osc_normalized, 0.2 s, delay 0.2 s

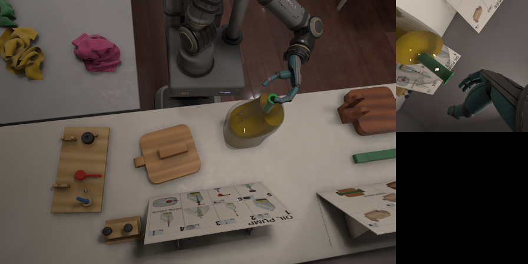R 322 194 354, 42 -88 -21, 90 43 -1, 46, tips 13 10 105, 18 68 105, 4 68 105. Base. Camera 685 -77 1020, -35 8 -93, 6 100 6

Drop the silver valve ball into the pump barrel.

[0.037, -0.351, -0.004, 0.166, 0.026, -0.214, -0.13, 0.000, 0.000, 0.000, 0.000, 0.000, 0.000, 0.000, 0.000, 0.000, 0.000, 0.000, 0.000]
